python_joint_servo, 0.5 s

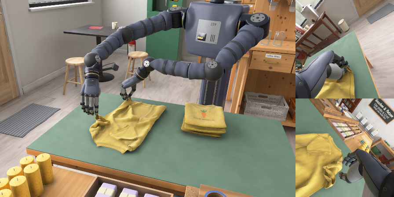R joints 73 30 -83 47 105 -42 -38, 730 -208 83, 7 6 -100, 74 67 9, 29, tips 14 25 124, 21 69 126, 4 69 125, -13 70 122, -28 71 109. L joints 57 -12 -86 70 37 -56 33, 450 -259 29, 0 0 -100, -58 81 0, 0, tips 13 -50 120, 25 -55 125, 3 -57 126, -12 -47 120, -27 -51 110. Torso joints 696. Base. Camera 1354 510 583, -74 -52 -43, -59 80 3
right.servo_j([1.273, 0.518, -1.445, 0.817, 1.834, -0.739, -0.668])
right.gripper.move(0.029)
right.move_thumb(0.014, 0.025, 0.124)
right.move_index(0.021, 0.069, 0.126)
right.move_middle(0.004, 0.069, 0.125)
right.move_ring(-0.013, 0.070, 0.122)
right.move_little(-0.028, 0.071, 0.109)
left.servo_j([0.987, -0.205, -1.498, 1.226, 0.637, -0.982, 0.568])
left.gripper.move(0.000)
left.move_thumb(0.013, -0.050, 0.120)
left.move_index(0.025, -0.055, 0.125)
left.move_middle(0.003, -0.057, 0.126)
left.move_ring(-0.012, -0.047, 0.120)
left.move_little(-0.027, -0.051, 0.110)
torso.move(0.696)
base.move(0.000, 0.000, 0.000)

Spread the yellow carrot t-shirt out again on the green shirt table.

right.servo_j([1.296, 0.510, -1.445, 0.856, 1.817, -0.764, -0.645])
right.move_thumb(0.015, 0.025, 0.125)
right.move_index(0.021, 0.068, 0.126)
right.move_ring(-0.013, 0.069, 0.122)
left.move_thumb(0.019, -0.071, 0.107)
left.move_index(0.020, -0.037, 0.117)
left.move_middle(0.004, -0.045, 0.121)
left.move_ring(-0.012, -0.046, 0.120)
left.move_little(-0.028, -0.051, 0.110)
